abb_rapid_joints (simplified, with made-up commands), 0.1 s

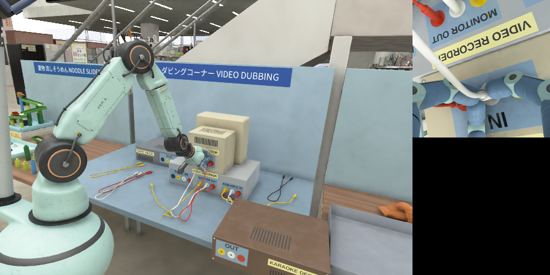R joints 24 29 126 -24 -35 -30, 538 -198 163, 79 -13 -60, 55 59 59, 6, tips 0 -10 130, 15 5 134, -8 -2 130. Torso joints 295. Base. Camera -439 -662 622, 86 41 -29, 44 -90 4
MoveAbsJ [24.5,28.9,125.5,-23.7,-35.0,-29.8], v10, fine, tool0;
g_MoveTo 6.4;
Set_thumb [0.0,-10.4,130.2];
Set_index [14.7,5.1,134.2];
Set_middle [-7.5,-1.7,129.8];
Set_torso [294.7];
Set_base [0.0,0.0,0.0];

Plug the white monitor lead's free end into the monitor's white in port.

MoveAbsJ [23.9,29.5,123.9,-23.0,-35.5,-30.5], v80, fine, tool0;
g_MoveTo 0.0;
Set_thumb [0.0,0.4,123.8];
Set_index [-8.3,-4.8,116.4];
Set_middle [6.9,-3.8,119.2];
Set_base [0.2,0.0,0.0];
